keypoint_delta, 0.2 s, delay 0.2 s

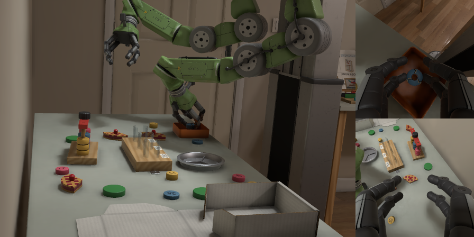R -192 163 1683, -10 71 -70, -99 0 14, 48, tips 18 -32 146, 18 32 147, -18 32 147, -18 -32 147. L 78 368 1691, 40 76 51, 79 0 -61, 27, tips 19 22 147, 18 -21 147, -18 -21 147, -18 22 147. Base. Camera 418, 1 21 98, 100 -7 0

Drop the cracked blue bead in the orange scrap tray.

R500500500496500501505500499t500500500i500500500m500500500r500500500 L500504500513500491487500510t500507500i500492500m500496498r500504498 B500500500
